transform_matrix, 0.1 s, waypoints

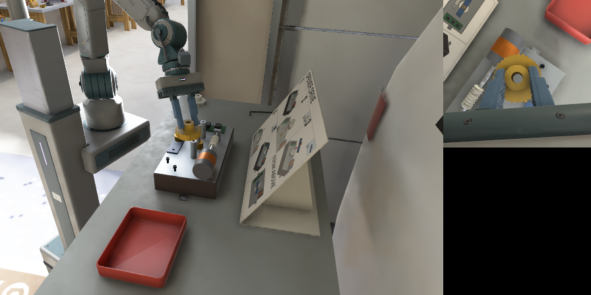R -77 -500 183, -28 -44 -85, -85 52 1, 29. Base. Camera -649 -911 573, 73 40 -55, 50 -86 5
matrix: -0.436 -0.854 -0.283 -0.077 -0.732 0.519 -0.441 -0.500 0.524 0.015 -0.852 0.183; gripper: 0.029
base: 0.000 0.000 0.000

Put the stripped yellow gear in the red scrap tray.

matrix: -0.497 -0.807 -0.319 -0.150 -0.693 0.590 -0.414 -0.514 0.523 0.015 -0.852 0.160; gripper: 0.019
base: 0.000 0.000 -0.001
